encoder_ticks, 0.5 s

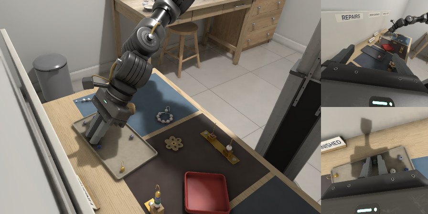R joints 19 34 -33 76 -13 -47 -115, 602 -410 20, 60 -17 -79, -28 -96 0, 18. L joints 67 46 -118 64 28 51 -107, 604 259 214, 24 -94 -24, -97 -23 -7, 110. Torso joints 945. Base. Camera 842 -10 507, -61 -46 -65, -63 77 4
2261,2439,1668,2912,1902,1518,738,18,2809,2569,710,2780,2369,2623,831,110,945,0,0,2048

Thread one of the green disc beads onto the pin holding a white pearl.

2256,2453,1682,2959,1871,1492,752,0,2809,2570,709,2781,2369,2622,831,110,945,0,0,2048
